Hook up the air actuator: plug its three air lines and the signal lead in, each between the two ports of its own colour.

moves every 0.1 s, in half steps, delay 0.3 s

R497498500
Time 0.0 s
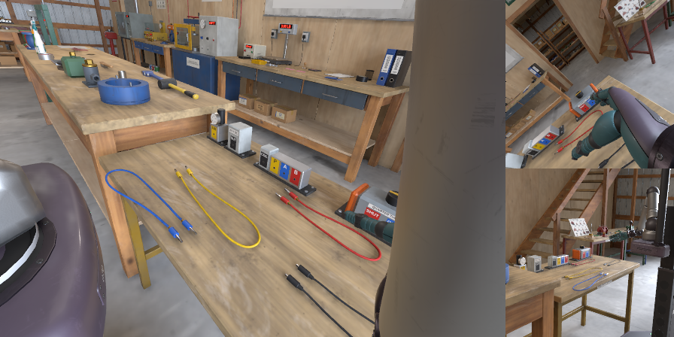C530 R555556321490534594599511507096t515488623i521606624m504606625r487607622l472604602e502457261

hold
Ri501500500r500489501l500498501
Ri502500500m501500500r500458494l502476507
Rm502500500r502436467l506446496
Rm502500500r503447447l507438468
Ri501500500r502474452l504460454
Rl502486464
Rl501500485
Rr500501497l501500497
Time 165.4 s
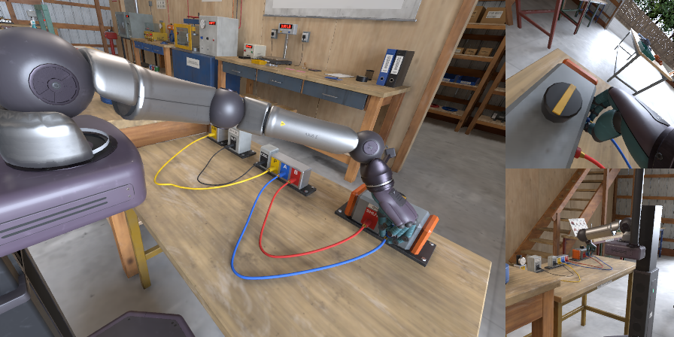C530 R594603363505600504568500426006t511535624i527557626m506555627r489543556l478542551e485542402

hold
hold
Re500490503
Re507462507
R494504500e513440507
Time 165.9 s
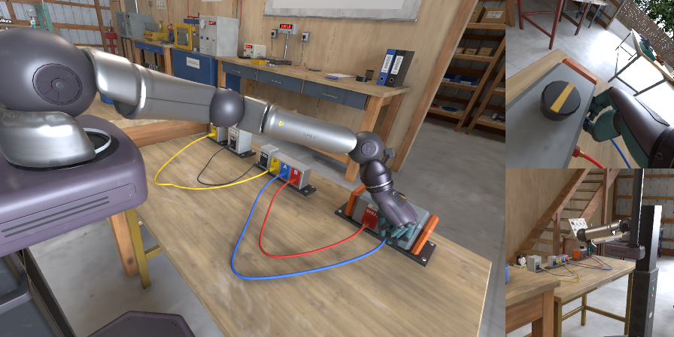C530 R594603363506600505568500427006t513535624i525558626m506555627r489543556l478542551e485542403

Re516428504
Re518426499
Re521426493
Re518432490
Ri494475488e520436486
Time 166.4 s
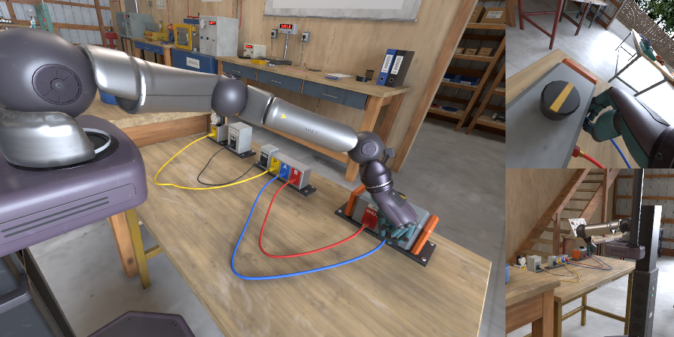C530 R594603363506600505568500427006t513535624i525558626m506555627r489543556l478542551e487533404

R494504500t507537481i495479490m498478487r500500501l501499501
R496504501t504520492i497491495m499491493r500499502l500500503
R496502501t503500499i499503498m500506497r500498505l501498507
R497502503t502493500i500507499m500510498r500498508l501498507
R496494499t503492501i500507500m500510499
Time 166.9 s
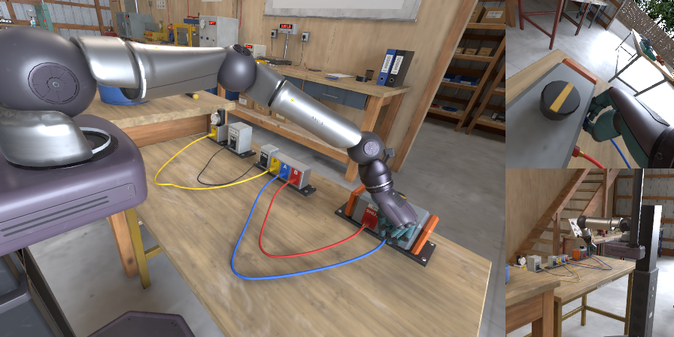C530 R594603363506600505568500427006t513535624i524558626m506555627r490543556l478542551e491517401

R494482494t502492501m500508500l501499503
R485464484501500493500t500497501i500502500m500503500r500500502e490458507
R472450474506500480500m500499500r500500502
R459440464509500466500t499501500i500499500
R449436455510500453500
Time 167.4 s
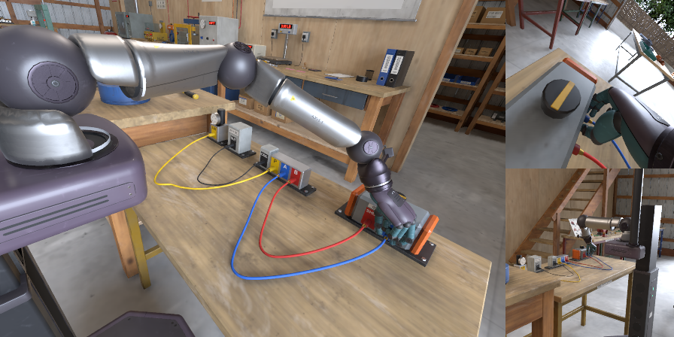C530 R593602363505600505569500427022t516528624i524566625m506566625r490540564l479539559e491516401

R442442445510502451500
R439446445509502449500e533322374
R442444447509502449500
R439442453512498446500
R438442452513498451500
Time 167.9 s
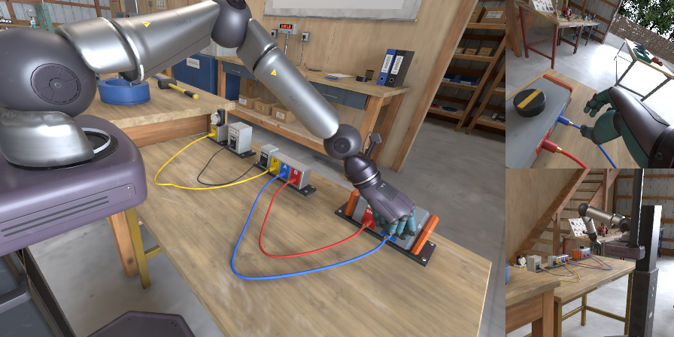C530 R586590356531594511567487427022t515528624i524566626m506565625r490540566l479539560e487491399

R437446450511498460500
R445456453507498476500
R459470462504498487500
R473482473
R486490486
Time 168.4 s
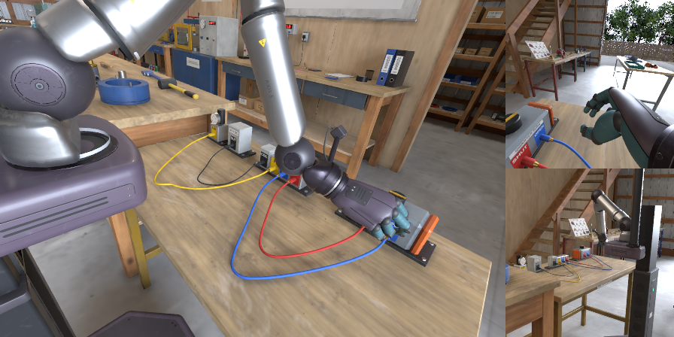C530 R573576344564575517558469425022t515528624i524566626m506565625r490540566l479539560e493469375

hold
hold
hold
hold
R499500499
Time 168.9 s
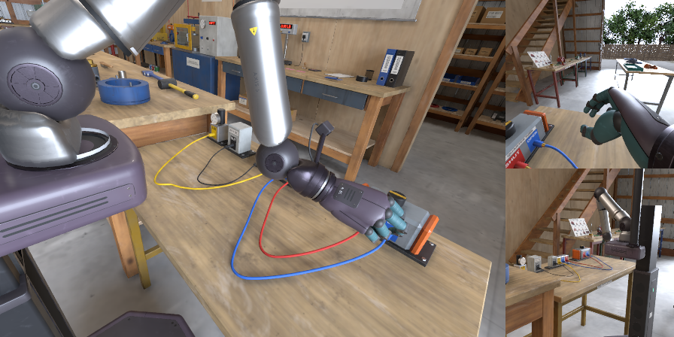C530 R567572338567571519557467425022t515528624i524566626m506565625r490540566l479539560e492465371

hold
hold
hold
hold
hold
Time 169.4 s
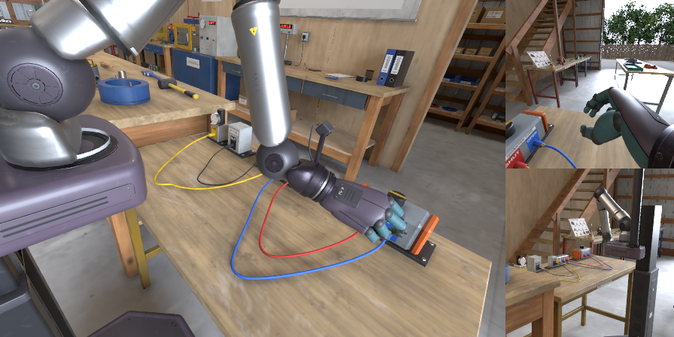C530 R567572338567571519557467424022t515528624i524566626m506565625r490540566l479539560e492465371

hold
hold
hold
hold
hold
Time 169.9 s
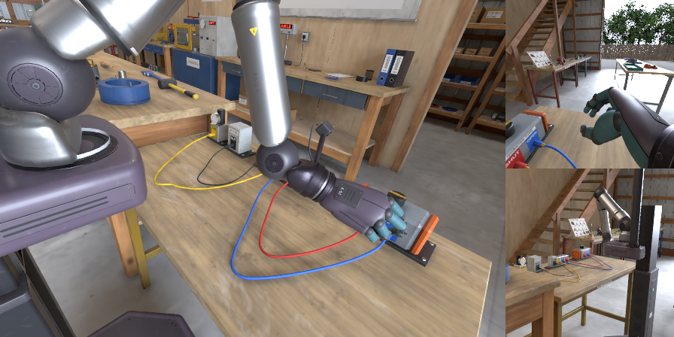C530 R567572338567571519557467424022t515528624i524566626m506565625r490540566l479539560e492465371

done
